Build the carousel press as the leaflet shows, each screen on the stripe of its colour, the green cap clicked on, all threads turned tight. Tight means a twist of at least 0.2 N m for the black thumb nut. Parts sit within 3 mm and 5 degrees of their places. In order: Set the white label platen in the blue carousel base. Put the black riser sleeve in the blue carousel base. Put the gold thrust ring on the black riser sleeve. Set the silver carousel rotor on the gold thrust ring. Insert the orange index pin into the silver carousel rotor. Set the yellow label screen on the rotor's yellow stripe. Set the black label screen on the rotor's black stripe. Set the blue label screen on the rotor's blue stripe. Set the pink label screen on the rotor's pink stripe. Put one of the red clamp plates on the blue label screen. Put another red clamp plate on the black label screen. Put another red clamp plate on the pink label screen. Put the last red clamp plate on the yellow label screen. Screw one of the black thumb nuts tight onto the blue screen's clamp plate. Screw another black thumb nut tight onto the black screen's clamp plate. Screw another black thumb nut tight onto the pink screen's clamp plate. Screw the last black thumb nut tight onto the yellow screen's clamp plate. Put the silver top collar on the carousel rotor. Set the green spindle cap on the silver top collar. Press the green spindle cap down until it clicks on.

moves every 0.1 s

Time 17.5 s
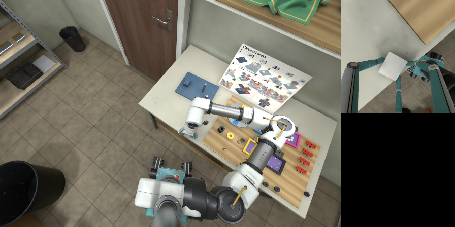C570 R524738306500600500468500405060t500450700i524516700m475516700e611658291

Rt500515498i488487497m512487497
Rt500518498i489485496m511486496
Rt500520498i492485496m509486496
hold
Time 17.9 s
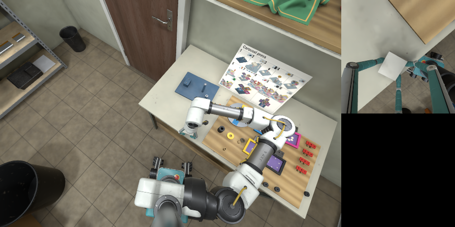C570 R524738306500600500468500405056t500449699i522515700m478515700e611658291

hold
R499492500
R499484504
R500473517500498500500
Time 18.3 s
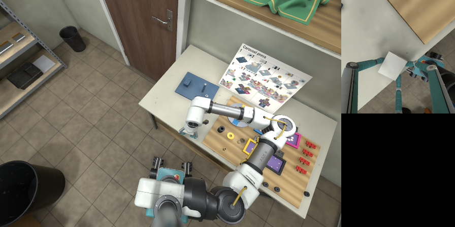C570 R524735307500600500468500405056t500449699i522514700m478515700e611657291

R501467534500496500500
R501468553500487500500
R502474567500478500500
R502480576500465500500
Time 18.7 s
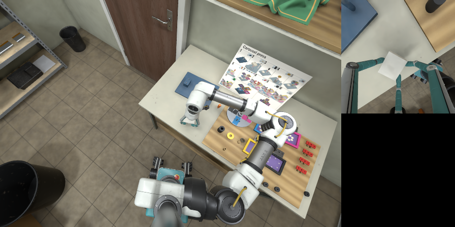C570 R525726324500600499483499401056t500449699i522514700m478515700e608653293

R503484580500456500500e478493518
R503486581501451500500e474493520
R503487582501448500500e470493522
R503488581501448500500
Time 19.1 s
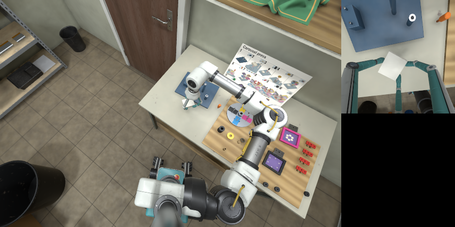C570 R526721351500600499537499407056t500449699i522514700m478515700e600650300

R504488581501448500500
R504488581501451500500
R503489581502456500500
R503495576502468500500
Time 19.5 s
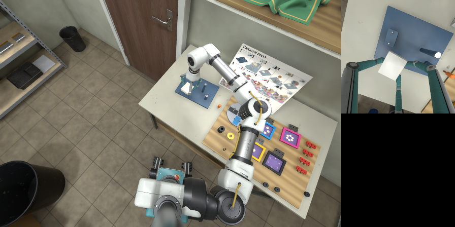C570 R527718378500600498580499439056t500449699i522514700m478515700e585649308

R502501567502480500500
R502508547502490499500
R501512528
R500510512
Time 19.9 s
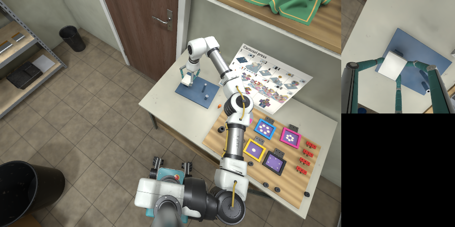C570 R528721393500600499587499450056t500449699i522514700m478515700e569650313

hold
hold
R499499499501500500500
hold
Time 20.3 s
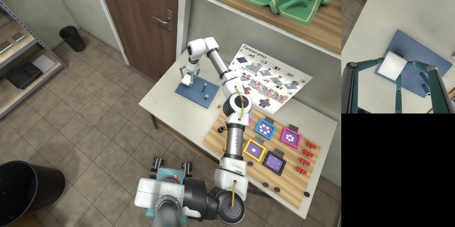C570 R528722394501600500587499450056t500449699i522514700m478515700e568651314

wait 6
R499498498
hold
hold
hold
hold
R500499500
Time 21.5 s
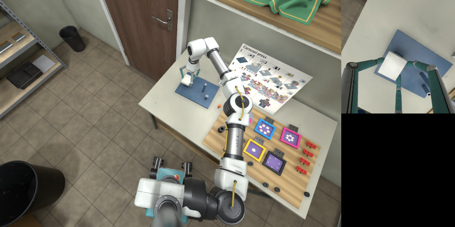C570 R528722394501600500587499450056t500449699i522514700m478515700e568651313

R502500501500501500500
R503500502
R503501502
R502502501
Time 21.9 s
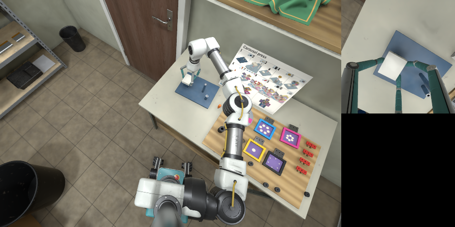C570 R529722395500600500586499449056t500449699i522514700m478515700e568651314

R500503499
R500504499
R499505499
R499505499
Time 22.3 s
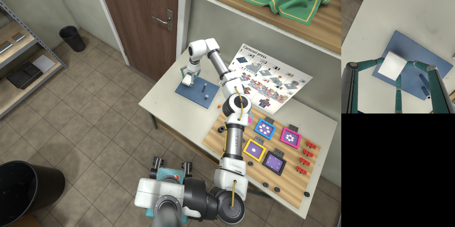C570 R529724395501600500586499449056t500449699i522514700m478515700e568652314

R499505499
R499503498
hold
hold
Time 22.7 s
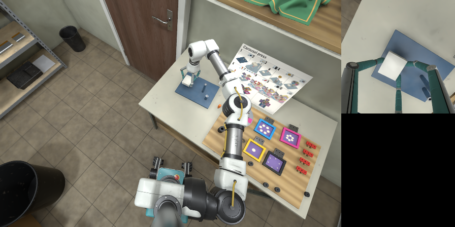C570 R530726395501600500586500449056t500449699i522514700m478515700e568653314

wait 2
R499499499t500489500i509505500m489506500
Rt500481499i512507500m488507500
Rt500480499i513508500m488507500
Rt500492500i507504500m493504500
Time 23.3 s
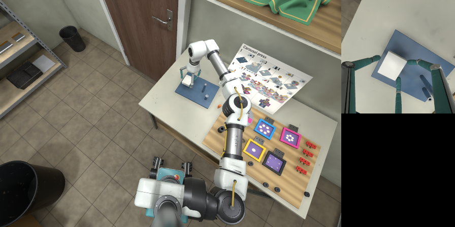C570 R530726395500600500586500449085t500432699i533521700m467521700e568653314

Rt500505501i500499500m499500500
Rt500509501m501498500
Rt500507500i498498499
Rm502498499
